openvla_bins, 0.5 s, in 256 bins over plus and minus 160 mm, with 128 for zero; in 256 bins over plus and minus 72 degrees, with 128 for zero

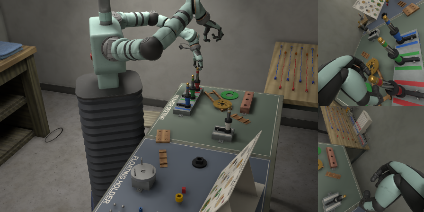R 245 -289 1647, 4 87 49, 98 -12 14, 14, tips 14 21 91, 14 58 92, 5 36 62. L 235 -221 2196, 3 87 49, -43 -43 80, 16, tips 14 -19 91, 14 -59 92, 5 -36 63. Base. Camera 1952, -3 -87 -49

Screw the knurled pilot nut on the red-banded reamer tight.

128 128 128 128 128 128 46 128 128 128 128 128 128 128 128 128 128 116 122 128 101 113 52 128 128 128 128 128 128 128 128 128 128 128 128
